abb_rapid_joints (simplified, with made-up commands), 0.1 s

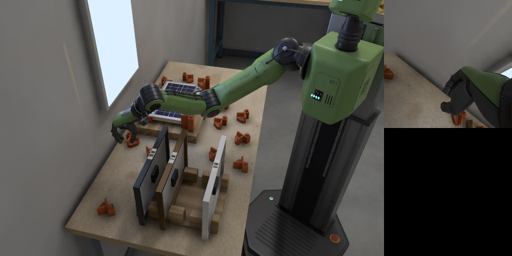R joints 40 34 83 -99 40, 582 -487 155, -2 -4 -100, 53 -85 2, 24, tips 15 27 124, 24 66 125, 7 66 125, -10 40 66. Torso joints 642. Base. Camera 1093 316 972, -56 -53 -64, -68 73 0
MoveAbsJ [40.0,34.4,82.7,-98.7,40.3], v10, fine, tool0;
g_MoveTo 23.8;
Set_thumb [15.2,27.3,124.0];
Set_index [23.8,66.1,125.4];
Set_middle [6.5,66.1,125.5];
Set_ring [-9.9,39.9,66.1];
Set_torso [641.9];
Set_base [0.0,0.0,0.0];

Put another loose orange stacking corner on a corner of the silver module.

MoveAbsJ [38.5,36.3,81.9,-98.6,40.0], v150, fine, tool0;
g_MoveTo 24.1;
Set_middle [6.5,66.2,125.5];
Set_ring [-9.8,39.9,65.5];
